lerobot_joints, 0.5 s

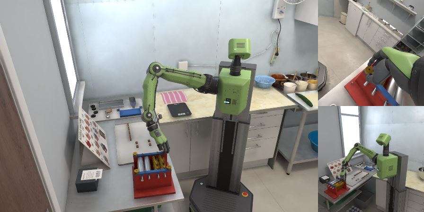R joints -43 121 101 29 86, 454 -328 999, -5 10 -99, 62 79 5, 24, tips 14 27 123, 25 72 126, 5 60 122, -10 41 58. Torso joints 738. Base. Camera 1580 102 1973, -81 -32 -49, -35 94 -3
{"j1.pos": -42.8, "j2.pos": 121.4, "j3.pos": 101.4, "j4.pos": 28.9, "j5.pos": 85.6, "grip.pos": 25, "thumb_x.pos": 13.8, "thumb_y.pos": 26.7, "thumb_z.pos": 123.4, "index_x.pos": 25.0, "index_y.pos": 71.8, "index_z.pos": 126.3, "middle_x.pos": 5.2, "middle_y.pos": 60.2, "middle_z.pos": 122.0, "ring_x.pos": -9.9, "ring_y.pos": 41.4, "ring_z.pos": 57.7, "t1.pos": 737.7, "forward.pos": 0.0, "left.pos": 0.0, "turn_left.pos": 0.0}

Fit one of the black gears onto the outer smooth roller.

{"j1.pos": -41.6, "j2.pos": 121.2, "j3.pos": 100.5, "j4.pos": 32.5, "j5.pos": 86.5, "grip.pos": 34, "thumb_x.pos": 14.4, "thumb_y.pos": 22.9, "thumb_z.pos": 124.4, "index_x.pos": 23.9, "index_y.pos": 71.1, "index_z.pos": 125.8, "middle_x.pos": 6.1, "middle_y.pos": 71.0, "middle_z.pos": 125.5, "ring_x.pos": -9.9, "ring_y.pos": 39.9, "ring_z.pos": 65.5, "t1.pos": 737.7, "forward.pos": 0.0, "left.pos": 0.0, "turn_left.pos": 0.0}
